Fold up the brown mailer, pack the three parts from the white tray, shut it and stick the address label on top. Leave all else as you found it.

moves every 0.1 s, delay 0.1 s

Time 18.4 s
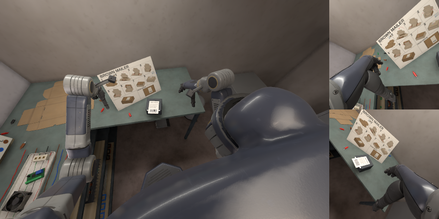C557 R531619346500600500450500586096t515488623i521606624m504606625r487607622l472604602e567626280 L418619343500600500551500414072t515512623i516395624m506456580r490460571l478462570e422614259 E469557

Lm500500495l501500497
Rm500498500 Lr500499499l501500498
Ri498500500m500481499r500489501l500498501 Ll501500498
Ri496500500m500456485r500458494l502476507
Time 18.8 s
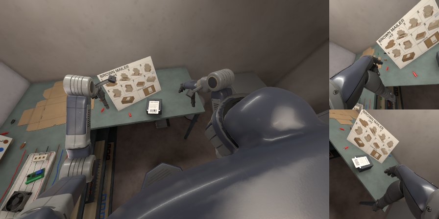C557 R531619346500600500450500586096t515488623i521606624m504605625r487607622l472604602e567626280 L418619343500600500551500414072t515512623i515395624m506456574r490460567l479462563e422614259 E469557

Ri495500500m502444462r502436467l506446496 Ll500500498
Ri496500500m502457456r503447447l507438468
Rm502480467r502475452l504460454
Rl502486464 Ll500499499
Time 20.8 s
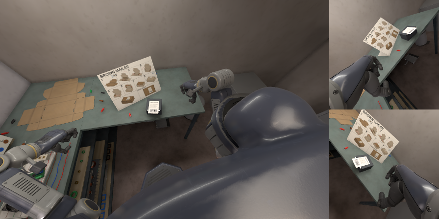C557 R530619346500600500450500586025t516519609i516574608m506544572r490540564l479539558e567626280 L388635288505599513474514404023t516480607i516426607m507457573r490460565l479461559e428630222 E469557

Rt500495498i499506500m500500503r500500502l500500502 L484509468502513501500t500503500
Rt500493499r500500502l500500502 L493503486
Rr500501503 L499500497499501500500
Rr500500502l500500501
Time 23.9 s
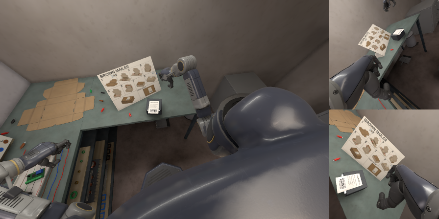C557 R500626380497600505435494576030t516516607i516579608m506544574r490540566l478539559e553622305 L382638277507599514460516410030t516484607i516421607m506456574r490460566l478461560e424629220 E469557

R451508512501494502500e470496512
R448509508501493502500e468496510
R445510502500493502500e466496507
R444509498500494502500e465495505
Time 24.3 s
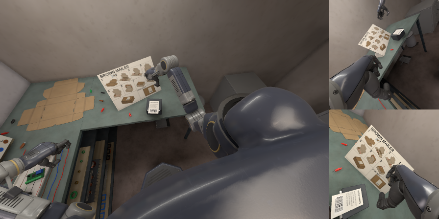C557 R477630386494600505428492569030t516516607i516579608m506544574r490540566l478539559e540620311 L382638277507599514460516410030t516484607i516421607m506456574r490460566l478461560e424629220 E469557

R443507495500496502500e464493502
R443503493499499502500e462492501
R443501489498500503500e461491498
R443500484498500503500e462490495
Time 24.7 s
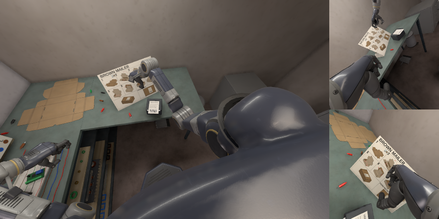C557 R451633384491600502425492565030t516516607i516579608m506544574r490540566l478539559e524617313 L382638277507599514460516410030t516484607i516421607m506456574r490460566l478461560e425629220 E469557

R443500478497500503500e463490492
R445501472497499502500e463490489
R447501467497498502500e465490486
R449501463496498502500e468489484
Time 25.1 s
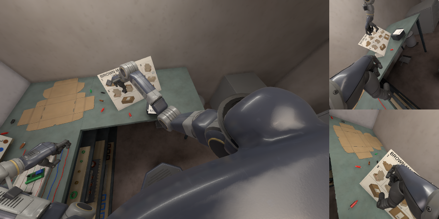C557 R422634371488599496424493564030t516516607i516579608m506544574r490540566l478539559e503612308 L382638277507599514460516410030t516484607i516421607m506456574r490460566l478461560e425629220 E469557

R452502460496498502500e470489482
R456503458496497502500e473490481
R460504456496497501500e476491481
R464503456496497501500e479491481
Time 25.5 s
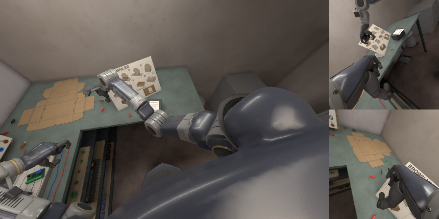C557 R401636353486598489421496561030t516516607i516579608m506544574r490540566l478539559e491607300 L382638277507599514460516410030t516484607i516421607m506456574r490460566l478461560e425629221 E469557

R469503457497497501500e482492481
R474502459497496501500e485493482
R479502462497496500500e487493484
R483502467497497500500e489493486
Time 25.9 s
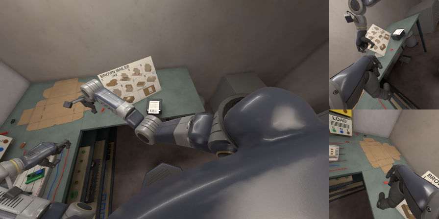C557 R390637337486598484418498558030t516516607i516579608m506544574r490540566l478539559e486605293 L382638277507599514460516410030t516484607i516421607m506456574r490460566l478461560e425629221 E469557

R487502473498498500500e492494488
R491501478498498500500e494495491
R495500484
R498499491
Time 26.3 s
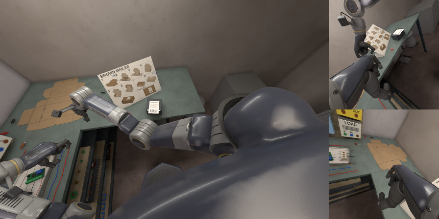C557 R384638325487597480416500555030t516516607i516579608m506544574r490540566l478539559e482603288 L383638277507599514460516410030t516484607i516421607m506456574r490460566l478461560e425629221 E469557

hold
hold
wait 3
R502499500
R503499501
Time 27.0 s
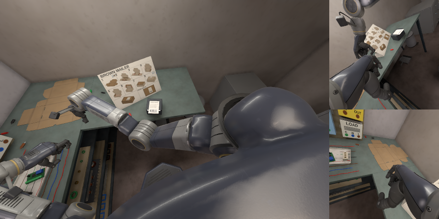C557 R383638324487597480416500555030t516516607i516579608m506544574r490540566l478539559e481603287 L383638277507599514460516410030t516484607i516421607m506456574r490460566l478461560e425629221 E469557

hold
hold
hold
E508500
E530499
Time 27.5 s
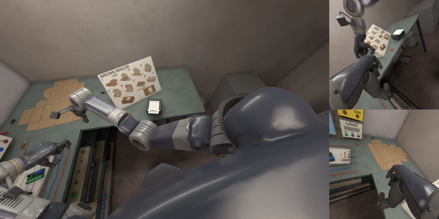C557 R383638324487597480416500555030t516516607i516579608m506544574r490540566l478539559e481603287 L383638278507599514460516410030t516484607i516421607m506456574r490460566l478461560e425629221 E469557

E562498
E594497
R501499499 E618496
E629495
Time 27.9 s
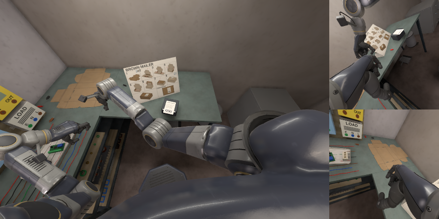C556 R422639359481597486441500581030t516516607i516579608m506544574r490540566l478539559e501603289 L405638315511599511431516429030t516484607i516421607m506456574r490460566l478461560e425629247 E490556

E624496
E604496
E572498
hold
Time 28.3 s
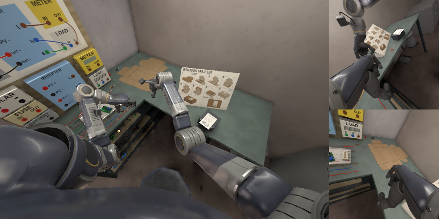C556 R484639379477597495482500598030t516516607i516579608m506544574r490540566l478539559e526603283 L450639347515599505407516466030t516484607i516421607m506456574r490460566l478461560e439630277 E515556

hold
hold
hold
hold
hold
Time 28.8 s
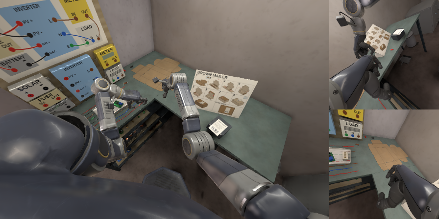C555 R498639380476597497491500600030t516516607i516579608m506544574r490540566l478539559e530603280 L461639351515599504404516475030t516484607i516421607m506456574r490460566l478461560e443630283 E520555

hold
B501500500
B506501501
B512502501
B519504502
B525505502
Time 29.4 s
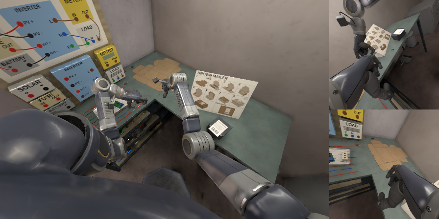C555 R498639381476597498491500600030t516516607i516579608m506544574r490540566l478539559e530603281 L461638352515599504405516475030t516484607i516421607m506456574r490460566l478461560e443630284 E520555

B531506503
B536507503
R501499498 B540508504
B544509504
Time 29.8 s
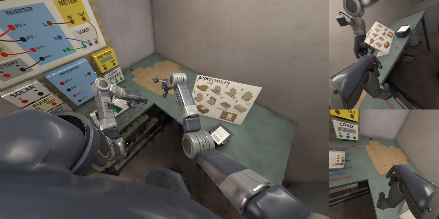C555 R498639380476597497491500600030t516516607i516579608m506544574r490540566l478539559e530603281 L461639352515599504404516475030t516484607i516421607m506456574r490460566l478461560e443630283 E520555

B548509504
B551510505
B554511505
B555511505
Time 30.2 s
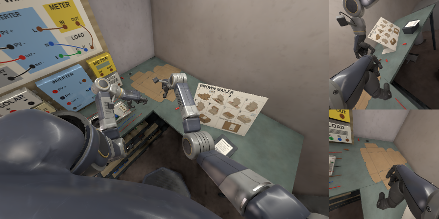C555 R498639380476597497491500600030t516516607i516579608m506544574r490540566l478539559e530603281 L461639352515599504404516475030t516484607i516421607m506456574r490460566l478461560e443630283 E520555

B556511505
B556511505
B556510505
B555510505
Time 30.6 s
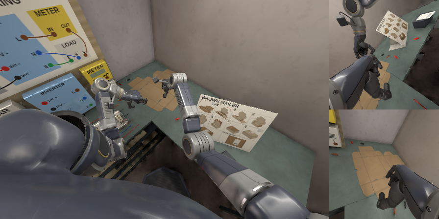C555 R498639380476597497491500600030t516516607i516579608m506544574r490540566l478539559e530603280 L461639351515599504404516475030t516484607i516421607m506456574r490460566l478461560e443630282 E520555

B553510505
B550510505
B547509505
B543509504
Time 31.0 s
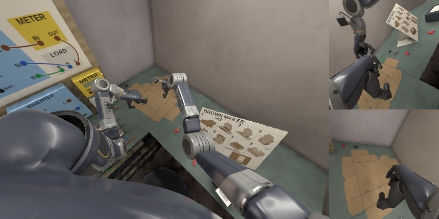C556 R498639380476597497491501600030t516516607i516579608m506544574r490540566l478539559e530603279 L461639351515599504404516475030t516484607i516421607m506456574r490460566l478461560e443630282 E520555

B538508503
B533507503
B528505503
B522504502
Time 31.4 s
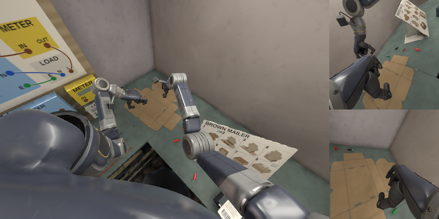C556 R498639379476597497491501600030t516516607i516579608m506544574r490540566l478539559e530604279 L461639351515599504404516475030t516484607i516421607m506456574r490460566l478461560e443630282 E520555

B516503501
B510502501
hold
hold
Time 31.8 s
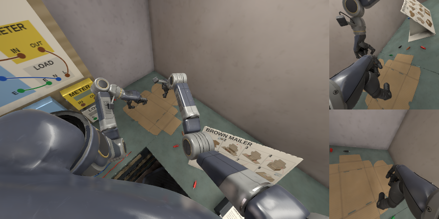C556 R498639379476597497491501600030t516516607i516579608m506544574r490540566l478539559e530604279 L461639350515599503404516475030t516484607i516421607m506456574r490460566l478461560e443630281 E520555

hold
hold
hold
hold
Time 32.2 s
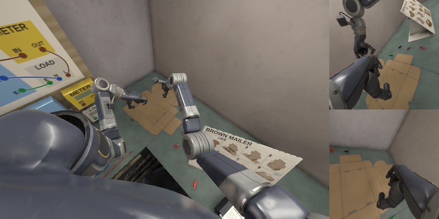C555 R498639380476597498490500600030t516516607i516579608m506544574r490540566l478539559e530604280 L461638351515599504405516475030t516484607i516421607m506456574r490460566l478461560e443630283 E520555

hold
hold
hold
hold
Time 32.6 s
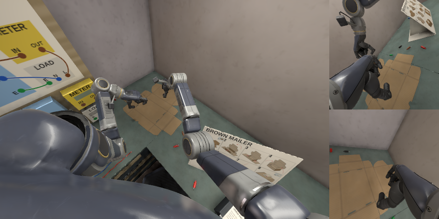C555 R498639380476597497491500600030t516516607i516579608m506544574r490540566l478539559e530603280 L461639351515599504404516475030t516484607i516421607m506456574r490460566l478461560e443630282 E520555

hold
R501503499e500502501 L501504499e500504501
R501510499e500509501 L501510499e500511501
R501518498e501516501 L501517499e499517501
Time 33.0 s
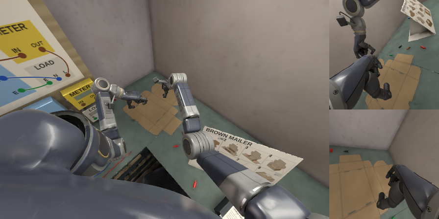C555 R498639380476597497491500600030t516516607i516579608m506544574r490540566l478539559e530603280 L461639351515599504404516475030t516484607i516421607m506456574r490460566l478461560e443630283 E520555

R501523498e501519501 L500522499e500520500
R501524499e501520501 L500524498e501521499
R500522499e500519501 L501522498e500521500
R500519498e500519501 L501519499e499520501
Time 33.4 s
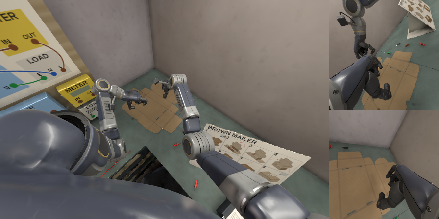C555 R498641380476597497490500600030t516516607i516579608m506544574r490540566l478539559e530604280 L461640351515599504404516475030t516484607i516421607m506456574r490460566l478461560e443630282 E520555

R500518498e500519501 L500519499e499519501
R501518499e500518501 L500518499e500519502
R501519499e500518501 L501518499e500520501
R501518499e500519501 L501518499e499520501
